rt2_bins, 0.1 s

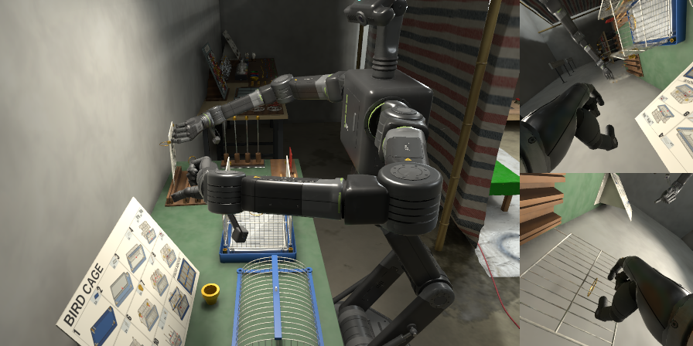R 695 -330 229, 98 13 -17, -13 99 0, 23, tips 17 20 107, 17 72 108, 6 44 63, -10 42 56, -22 42 51. L 519 304 344, 85 -40 -36, 42 91 -1, 27, tips 16 -18 107, 16 -76 107, 6 -44 74, -10 -40 66, -21 -39 60. Base. Camera 342 1061 752, 0 -90 -44, -100 1 -2

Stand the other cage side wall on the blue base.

0 113 133 128 128 128 142 234 128 128 128 128 128 128 128 128 128 128 128 128 128 128 128 128 128 128 128 128 128 183 128 128 128 128 128 128 128 128 128 128 128 128 128 128 128 128 128 128
